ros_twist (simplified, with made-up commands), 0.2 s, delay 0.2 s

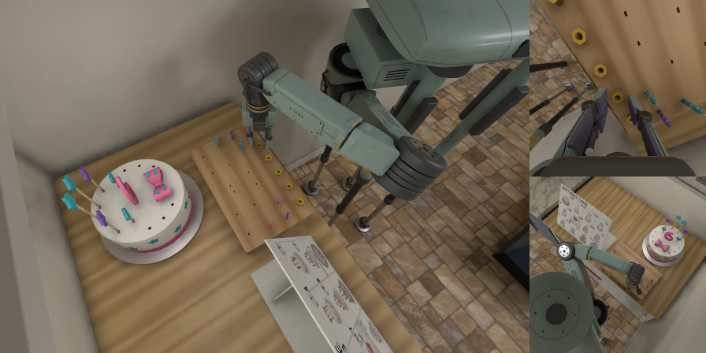R 486 71 937, 0 0 -100, 99 -13 0, 34. Base. Camera 553 539 1591, -9 -46 -88, -99 16 1

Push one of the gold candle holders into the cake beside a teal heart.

twist: {linear: {x: 0.001, y: 0.001, z: -0.023}, angular: {x: 0.00, y: 0.00, z: 0.00}}
gripper: {position: 0.034}
cmd_vel: {linear: {x: 0.000, y: 0.000}, angular: {z: 0.00}}
